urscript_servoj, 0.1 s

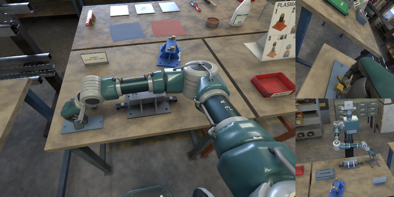R joints 74 11 -92 98 64 -49 14, 427 216 37, 2 4 -100, 22 97 4, 11, tips 15 26 124, 16 61 123, 6 43 74, -10 40 66, -22 39 60. Torso joints 723. Base. Head -10 54. Camera 122 -17 555, 58 -10 -81, -17 -99 0
servoj([1.2893, 0.1978, -1.6098, 1.7191, 1.1145, -0.8494, 0.2510])
rq_move(226)
set_thumb([0.015, 0.026, 0.124])
set_index([0.016, 0.061, 0.123])
set_middle([0.006, 0.043, 0.074])
set_ring([-0.010, 0.040, 0.066])
set_little([-0.022, 0.039, 0.060])
set_torso([0.723])
set_base([0.000, 0.000, 0.0000])
set_head([-0.1699, 0.9403])

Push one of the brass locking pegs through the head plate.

servoj([1.2895, 0.1952, -1.6167, 1.7140, 1.1261, -0.8663, 0.2495])
rq_move(255)
set_thumb([0.016, 0.042, 0.120])
set_index([0.017, 0.054, 0.122])
set_middle([0.006, 0.043, 0.072])
set_ring([-0.010, 0.040, 0.063])
set_little([-0.021, 0.039, 0.057])
set_torso([0.722])
set_base([0.000, 0.000, 0.0002])
set_head([-0.1684, 0.9401])
